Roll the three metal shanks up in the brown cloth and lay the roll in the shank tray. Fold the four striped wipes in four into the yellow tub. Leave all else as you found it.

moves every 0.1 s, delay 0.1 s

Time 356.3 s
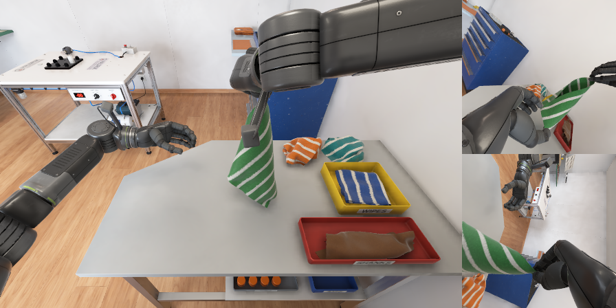C543 R521550354547562563420500560000t513540624i520550625m504548625r487548621l472549609e588499283 L471591359585518450449499414044t515483625i521424625m504424625r487423622l473422609e398587287 E500540

R502498497500490500500
R503499497500488500500
R502499498500488500500
R503498497500488501500
R502498497500487501500e517507493
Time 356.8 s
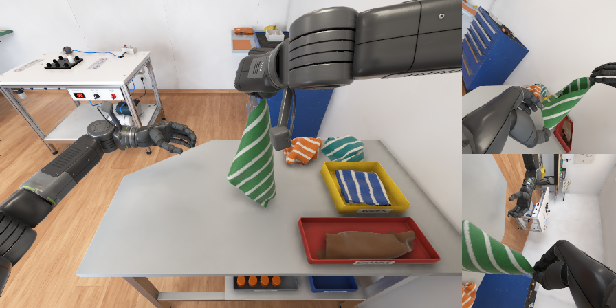C543 R521550353536562570411501545000t513540624i520549625m504548626r487548621l472549609e597502281 L471591359585518450449499414044t515483625i521424625m504424625r487423622l473422609e398587287 E500540

R502498497500487500500
R502499498500487500500
R502499498500488500500
R503499498500489500500
R502499497500489500500
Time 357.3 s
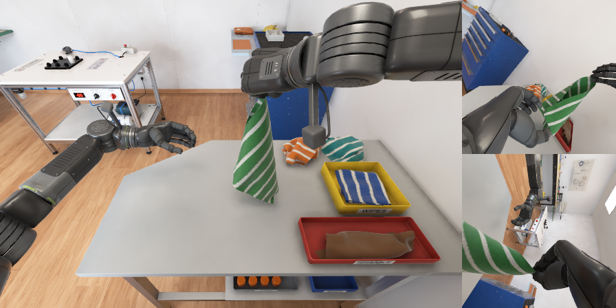C543 R521549353518562577403500522000t513540624i520549625m504548626r487548621l472549609e605506278 L471590359585518450449499414044t515483625i521424625m504424625r487423622l473422609e398587287 E500540

R502501497500489501500
R502502497500489501500
R502503497500489500500e509505496
R502504497500489500500
R502504497500490500500
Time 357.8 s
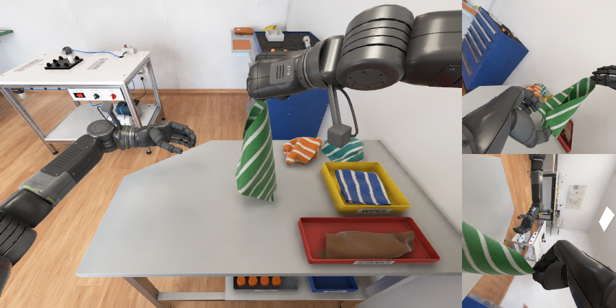C543 R521551352503562579400500503000t513540624i520549625m504548626r487548621l472549609e610510276 L471591359585518450449499414044t515483625i521424625m504424625r487423622l473422609e398587287 E500540

R502504497500492500500
R501502498500494500500
hold
hold
hold
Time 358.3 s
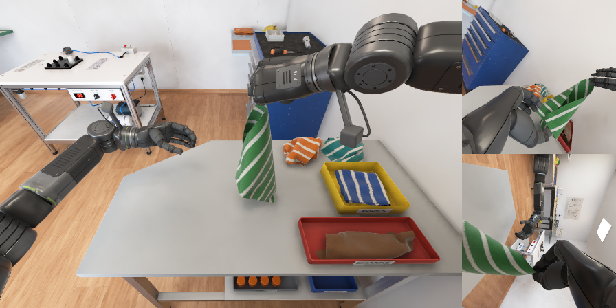C543 R521553351494562578400500493000t513540624i520549625m504548626r487548621l472549609e613513276 L471591359585518450449499414044t515483625i521424625m504424625r487423622l473422609e398587287 E500540

hold
hold
R499499498
R499500498500499500500
hold
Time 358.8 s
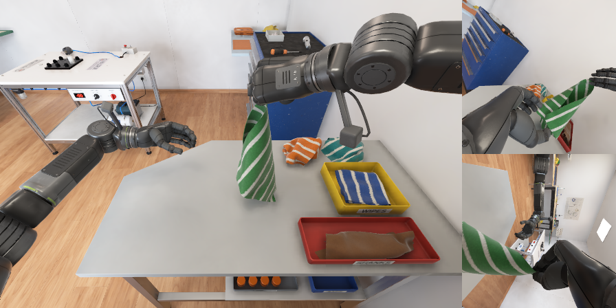C543 R521553351494562578400500493000t513540624i520549625m504548626r487548621l472549609e613513276 L471591359585518450449499414044t515483625i521424625m504424625r487423622l473422609e398587287 E500540

hold
hold
hold
hold
L508499500500504500500
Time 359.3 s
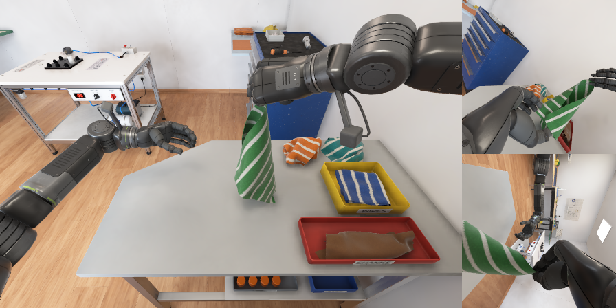C543 R521553351493562578400500492000t513540624i520549625m504548626r487548621l472549609e613514276 L471591359585518450449499414044t515483625i521424625m504424625r487423622l473422609e398587287 E500540

L516499501500508500500
L524500502500511500500
L528500503500513500500
L532500502500514500500
L534500502501514500500
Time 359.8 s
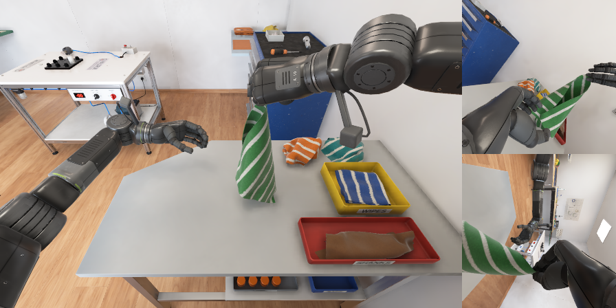C543 R521553351494562578400500492000t513540624i520549625m504548626r487548621l472549609e613514276 L481591360575517436435499424044t515483625i521424625m504424625r487423622l473422609e408586295 E500540

L534501502501512500500
L532501501500510500500
L529501499500507501500
L525501497
L522501493501501500500e506502501
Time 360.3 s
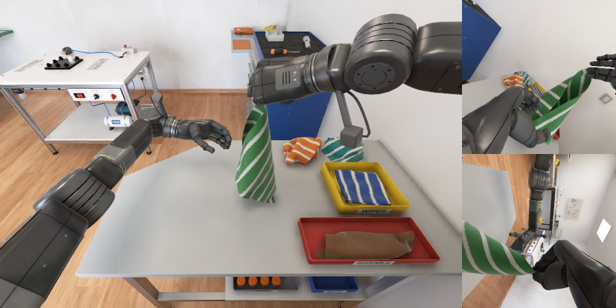C543 R520553351493562578400500492000t513540624i520549625m504548626r487548621l472549609e613513276 L496592360563518424423499436044t515483625i521424625m504424625r487423622l473422609e429580306 E500540

L520502490
L517502487500500500500
L514503487
L510504488
L506507490
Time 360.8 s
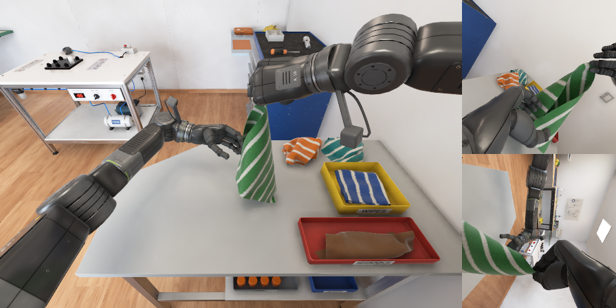C543 R520553351493562578400500492000t513540624i520549625m504548626r487548621l472549609e613513276 L505594355562518424422499437044t515483625i521424625m504424625r487423622l473422609e430584304 E500540

L503509491
L502512492
L502512493
L502512493
L501511494
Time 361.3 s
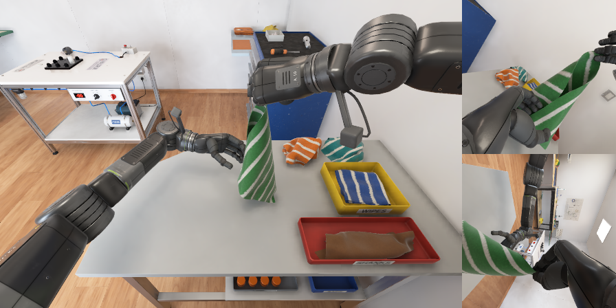C543 R521553351493562578400500492000t513540624i520549625m504548626r487548621l472549609e613514276 L507600351562518424423499437044t515483625i521424625m504424625r487423622l473422609e428588302 E500540

L499510495
L498510496
L498509497
L498509497
L498508497
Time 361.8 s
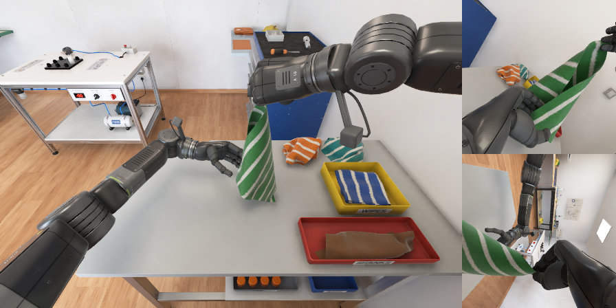C543 R520553351493562578400500492000t513540624i520549625m504548626r487548621l472549609e613514276 L507605349562518424423499437044t515483625i521424625m504424625r487423622l473422609e428591300 E500540

L498507497
L498505498
hold
hold
hold
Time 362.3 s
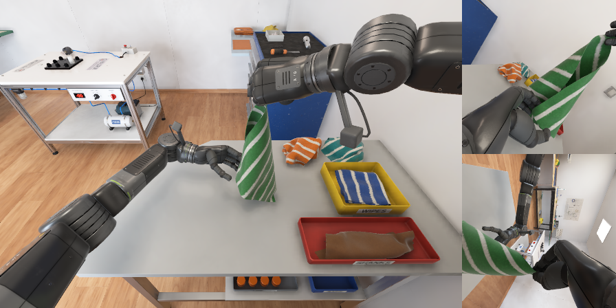C543 R520553351493562578400500492000t513540624i520549625m504548626r487548621l472549609e613514276 L506608349562518424423499437044t515483625i521424625m504424625r487423622l473422609e428593299 E500540

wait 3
L499499499
hold
hold
L499499500t500495500i500505500m500505500r500505500l500505500
hold
L500498501t500495500i500505500m500505500r500505500l500505500
Lt500495500i500505500m500505500r500505500l500505500
Lt500496500i500505500m500505500r500505500l500505500
L499499500t500495500i500505500m500505500r500505500l500505500
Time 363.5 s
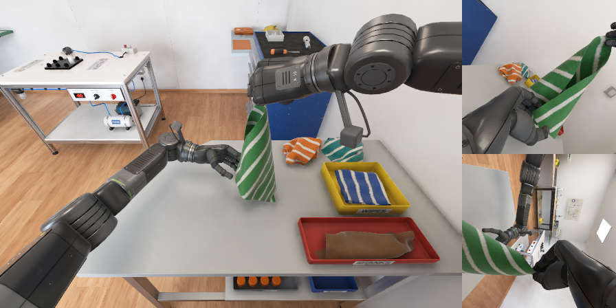C543 R520553351493562578400500492000t513540624i520549625m504548626r487548621l472549609e613514276 L506608350562518424423499437032t515477625i521430625m504430625r487430622l473428609e429592300 E500540

L499499501t500495500i500505500m500505500r500505500l500505500
L499499501t500495500i500505500m500505500r500505500l500505500
L500499501t499495500i500505500m500505500r500505500l500505500
Lt499495500i500505500m500505500r500505500l500505500
L500499500t500495500i500505500m500505500r500505500l500505500
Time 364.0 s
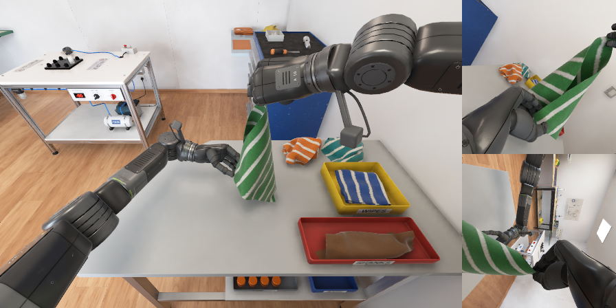C543 R520553351493562578400500492000t513540624i520549625m504548626r487548621l472549609e613514276 L506608350562518424423499437017t515470625i521438625m504438625r488438622l472436609e430592300 E500540

L499499500t500495500i500505500m500505500r500506500l500505500
Lt500495500i500505500m500505500r500506500l500505500
Lt500495500i500505500m500505500r500506500l500505500
L500499499t500494500i500506500m500505500r500506500l500505500
Lt500494500i500506500m500505500r500506500l500505500
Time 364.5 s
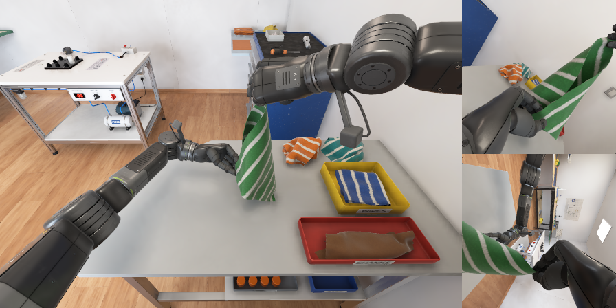C543 R520553351493562578400500492000t513540624i520549625m504548626r487548621l472549609e613514276 L506608351562518424423499437002t515462625i521446626m504446626r487446622l472444609e430592301 E500540

Lt500493500i500507499m500505500l500505500
Lt500492499m500505500r500503499
Lt501491497i499507498m500502499
Lt502481494i498512496m500506497l501501500
Lt503473490i498516494m501508496
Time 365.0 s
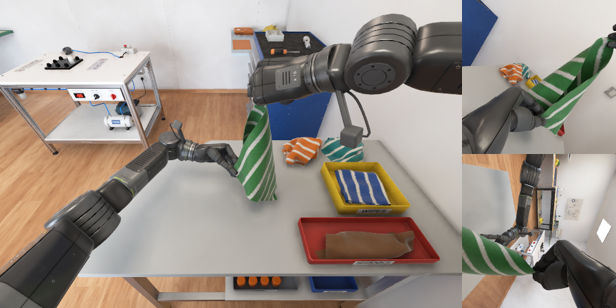C543 R520553351493562578400500492000t513540624i520549625m504548626r487548621l472549609e613514276 L506608351562518424423499437000t514460626i522448626m504451627r487453621l472450609e430592301 E500540

Lt503472489i498516493m501508496
Lt504471489m501508496
Li495513494
Lt503473489
hold
hold
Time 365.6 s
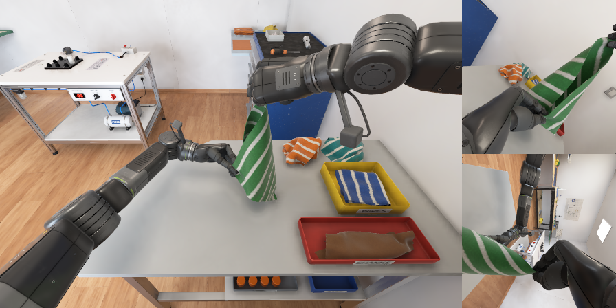C543 R520553351493562578400500492000t513540624i520549625m504548626r487548621l472549609e613514276 L506608351562518424423499437000t516457626i527451625m504451626r487453621l473451609e430592301 E500540

hold
hold
hold
R500498497499503500500 L496497497502499501500e489498499
R501499495498506500500 L492494495504497503500
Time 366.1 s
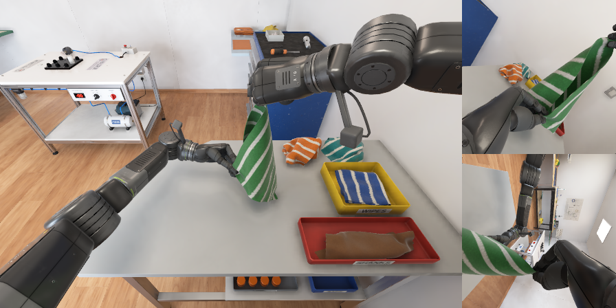C543 R520553351493562578400500492000t513540624i520549625m504548626r487548621l472549609e613514276 L506608351562518424423499437000t516457625i527451625m504452626r487453621l473451609e430592301 E500540

R501499493496509499500e493485495 L488491493506495505500
R502499492495512499500 L485489491507494507500
R503499491494514500500 L483487490508493508500
R504500490493516501500 L483486489509493509500i492513494
R504500490493516501500 L483486488510493510500
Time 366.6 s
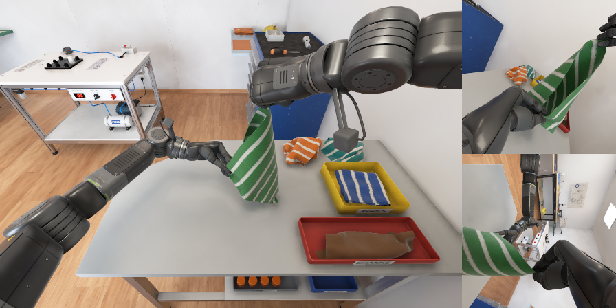C543 R522553348507567574400500509000t513540624i520549625m504548626r487548621l472549609e610507274 L501605348566531432428499430000t516457625i527451625m504452626r487453621l473451609e415590296 E500540

R503500490493516501500 L484486488510493510500
R503501491493515502500 L484486488509492510500i499516493
R503501491493515502500 L485485488508493510500
R503501490494515502500e489488498 L485484489508493510500
R503502490494516503500e488487497 L486483489508493511500
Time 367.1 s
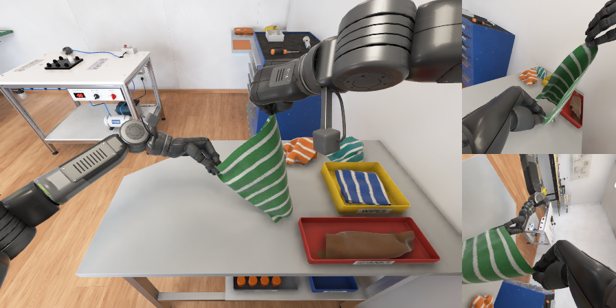C543 R525554344523576560407500535000t513540624i520549625m504548626r487548621l472549609e606502273 L493599343566553447438499421000t513455625i520448626m504451627r487453621l473451609e397582289 E500540

R503503490494516504500 L486483488508492511500
R503503490493517504500 L486483487508492512500
R503503490493517504500 L486483488507492512500
R503503491494516504500 L487483488507492512500
R503504491495516505500 L487483488506493513500
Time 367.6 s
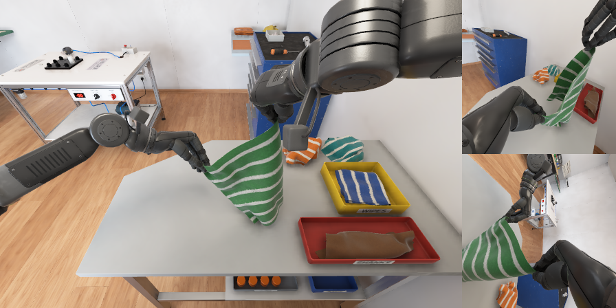C543 R526556339532583545419500558000t513540624i520549625m504548626r487548621l472549609e601497273 L486593339561570463448500414000t514455625i521447626m504451626r487453621l473451609e386570283 E500540

R503504490495516505500 L488482488506493513500
R503504490495517505500e491492498 L489481488506493513500e492476494
R502505490495516506500e491492498 L489482488505492513500
R502505490496515506500 L489483489505492513500
R502505491496515506500 L490483489505493513500
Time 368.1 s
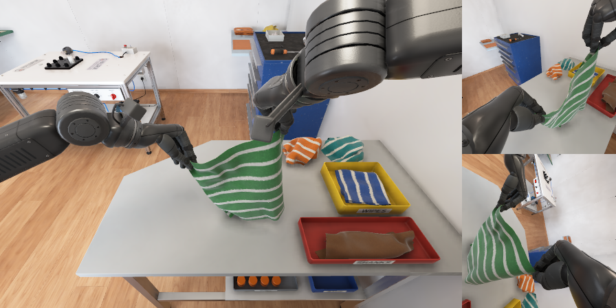C543 R528559333534591525441500581000t514540624i520549625m504548626r487548621l472549609e597494272 L478584334546587481462499407000t514455625i521447626m504452626r487453621l473451609e381559279 E500540

R502505491497515506500e496502505 L492483489504493513500
R501506491497516506500e499506508 L492482489504493513500
R501507490497516506500e498505508 L492481489503493513500
R501507491497516506500e496500504 L493481489503493513500
R501506491498514506500e496497501 L493482490503493513500
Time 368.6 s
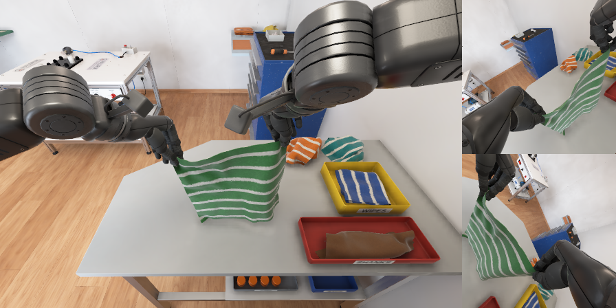C543 R528563328529595511465500594000t514540624i520549625m504548626r487548621l472549609e595495275 L472576329527596493475500403000t514455625i521447626m504452626r487453621l473451609e381550280 E500540

R501506491499513506500e496498500 L494485491502494512500
R501505493499511505500e497498500 L496487493501495510500
R500504495499508504500 L498490494501496507500
R500501497 L499494496500498504500
R501500498500502501500 L499497498500499502500
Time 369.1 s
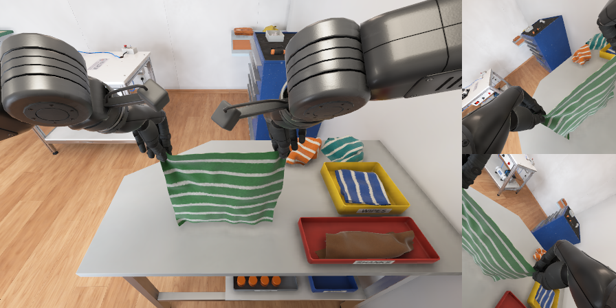C543 R528566325521598503485500599000t514540624i520550625m504548626r487548621l472549609e593494275 L468569325510599499485500401000t514455625i521447626m504452626r487453621l473451609e385542284 E500540

R501499499
hold
hold
hold
hold
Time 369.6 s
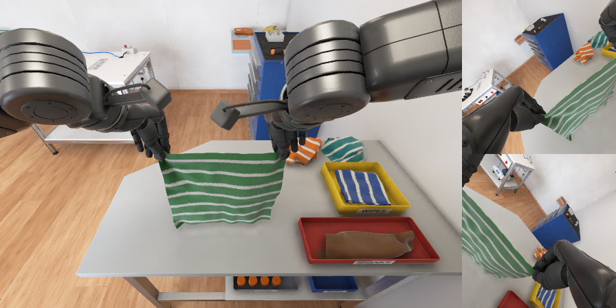C543 R528567324520598503487500599000t514540624i520550625m504548626r487548621l472549609e593494275 L468568325508600499486500401000t514455625i521447626m504452626r487453621l473451609e386541284 E500540

R501499500 L502500500
hold
hold
hold
R501499499
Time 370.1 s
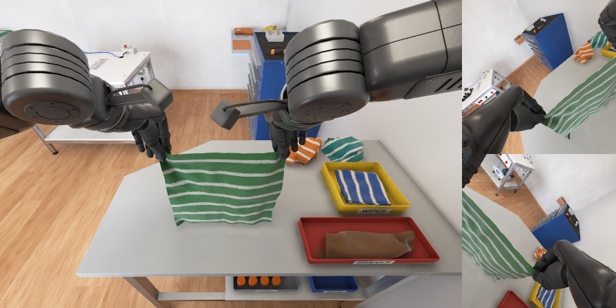C543 R528566325521598503487500599000t514540624i520550625m504548626r487548621l472549609e593494275 L468569325508600498486500401000t514455625i521447626m504452626r487453621l473451609e386541285 E500540

hold
hold
hold
hold
hold
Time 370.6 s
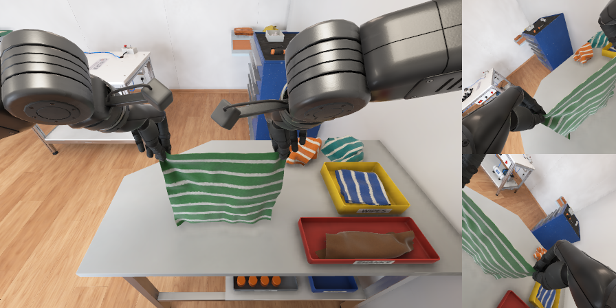C543 R528566325520598503487500599000t514540624i520550625m504548626r487548621l472549609e593494275 L468569325508600499486500401000t514455625i521447626m504452626r487453621l473451609e386541285 E500540

hold
hold
L501499499
hold
hold
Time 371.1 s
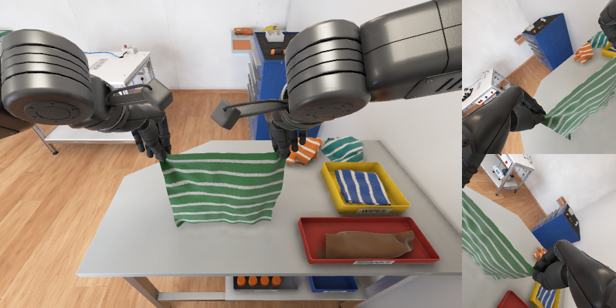C543 R528566325520598503487500599000t514540624i520550625m504548626r487548621l472549609e593494275 L468569325508600499486500401000t514455625i521447626m504452626r487453621l473451609e386541285 E500540

hold
hold
R501504501500500502500 L501504501500501499500
R501510503499500504500 L501509503
R501515506499500505500 L500514507499500498500
R501516509499500504500 L500516510
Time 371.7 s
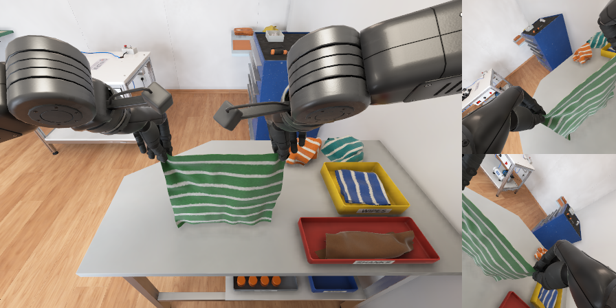C543 R528568325518598502487500599000t514540624i520550625m504548626r487548621l472549609e594495276 L468571326509600498485500401000t514455625i521447626m504452626r487453621l473451609e386543285 E500540

R501516512500500503500 L500516512499500498500
R501515515500500502500 L501515514
R501514518499500501500 L500513518499500499500
R501513522498500500500e494509513 L501513521498500500500
R501513525497500500500e492509513 L500513524498499500500
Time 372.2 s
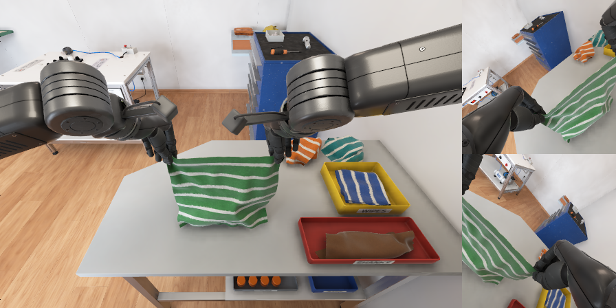C543 R528577332514599501487501599000t514540624i520549625m504548626r487548621l472549609e595501282 L468579333512599496485498401000t514455625i521447626m504452626r487453621l473451609e385548285 E500540

R500513526497500500500e492510514 L501513525498500500500
R500513525e493511514 L501513525498500500500
R501513524 L501513524
R501514523 L500515523
R501515523 L500514522
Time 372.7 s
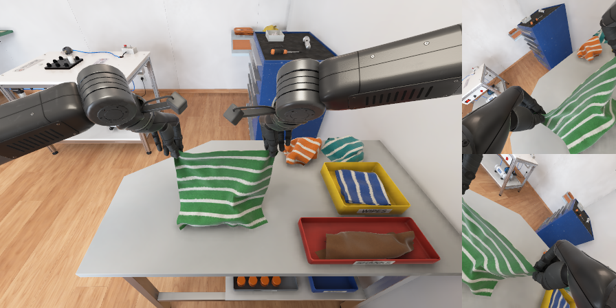C543 R528584345514599497487505599000t514540624i520549625m504548626r487548621l472549609e591506288 L469586345512599492485494401000t514454625i521447627m504452626r487453621l473451609e390551289 E500540

R500515523 L500514522
R500515523 L501515522
R500515522 L501515522501500501500
R501515521501500500500e498521513 L501515521e508504507
R501514520e497522513 L500514520502500500500
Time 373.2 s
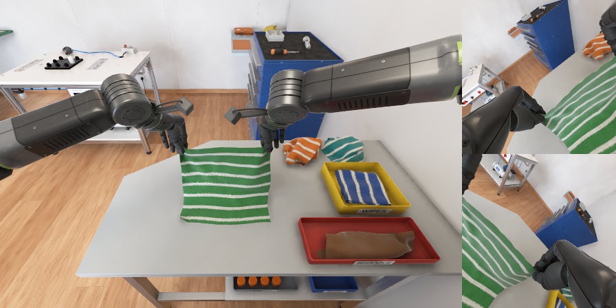C543 R528592357514599497487505599000t514540624i520549625m504548626r487548621l472549609e588514295 L469594357512599492485494401000t514454625i521447627m504452626r487453621l473451609e394556293 E500540

R501514519502500500500 L500514520
R501513518503500500500 L501514518503500500500
R500514517503500500500 L501513517503499500500
R501513516504500501500 L500513516504499500500
R501513515505500501500 L500512516505500500500
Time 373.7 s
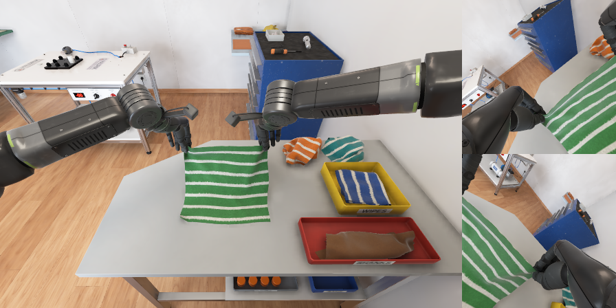C543 R528600367514599499487503599000t514540624i520550625m504548626r487548621l472549609e585522300 L469602368512599495485497401000t514455625i521447626m504452626r487453621l473451609e398559296 E500540

R501511512506500500500 L501511513506500500500
R500508509505500500500 L501508509505500500500
R500504504 L500504504
hold
R500498499501500500500
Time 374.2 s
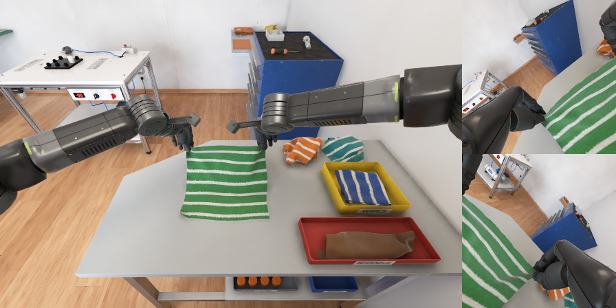C543 R528605374514599506487495599000t514540624i520550625m504548626r487548621l472549609e584527303 L469607374512599502485504401000t514455625i521447626m504452626r487453621l473451609e399562296 E500540

hold
hold
hold
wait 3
R501501494502500500500 L500501494503500500500
R501504488505500500500 L500503489506500500500
